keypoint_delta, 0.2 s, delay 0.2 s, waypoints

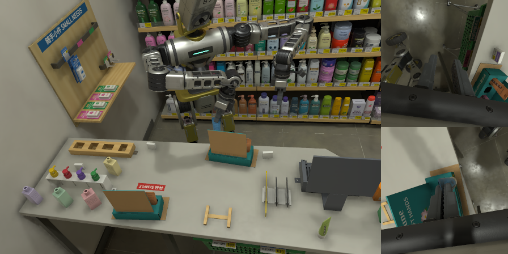R -12 847 928, -38 92 -7, 33 20 92, 2. L 286 877 1040, -7 98 -20, -31 -21 -93, 26. Base. Camera 1027, -10 68 72, 99 15 0

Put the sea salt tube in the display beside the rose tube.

R493512470498498493499500502 L500500500 B500500500
